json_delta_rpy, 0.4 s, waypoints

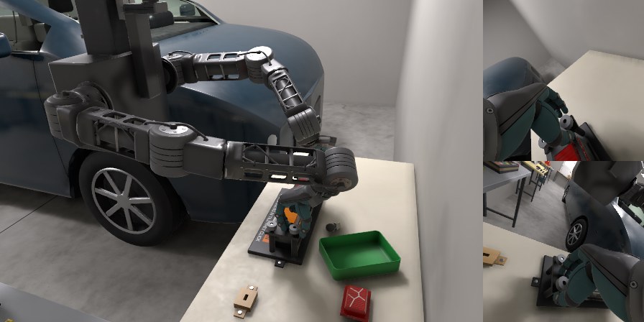R 599 -171 962, 1 1 -100, -93 38 -1, 35, tips 15 22 125, 24 72 126, 6 71 125, -10 41 66. L 599 130 966, -1 1 -100, -11 -99 0, 35, tips 15 -22 124, 23 -72 125, 6 -72 125, -10 -40 66. Base. Camera 770 -866 1517, -36 82 -45, 93 37 -6

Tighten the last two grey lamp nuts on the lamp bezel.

{"right": {"position": {"x": 0.5, "y": 0.5, "z": 0.2}, "rotation": {"roll": -0.1, "pitch": -0.1, "yaw": -0.6}, "grip": 0.27, "thumb": {"thumb_x": 0.0, "thumb_y": 5.0, "thumb_z": 0.0}, "index": {"index_x": 0.0, "index_y": -5.5, "index_z": 0.0}, "middle": {"middle_x": 0.0, "middle_y": -4.5, "middle_z": 0.0}, "ring": {"ring_x": 0.0, "ring_y": 0.0, "ring_z": 0.1}}, "left": {"position": {"x": 1.2, "y": 0.3, "z": 0.6}, "rotation": {"roll": -0.1, "pitch": -0.3, "yaw": -0.4}, "grip": 0.31, "thumb": {"thumb_x": 0.0, "thumb_y": -3.5, "thumb_z": 0.0}, "index": {"index_x": 0.0, "index_y": 2.5, "index_z": 0.0}, "middle": {"middle_x": 0.0, "middle_y": 3.5, "middle_z": 0.0}, "ring": {"ring_x": 0.0, "ring_y": 0.0, "ring_z": 0.1}}}
